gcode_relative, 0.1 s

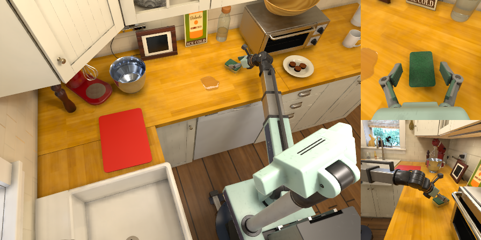R 870 -120 968, 66 40 -64, 51 -86 0, 86. Base. Camera -110 504 2097, 50 -13 -86, -27 -96 -1

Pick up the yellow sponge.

G91 G1 X1.4 Y0.7 Z-4.7
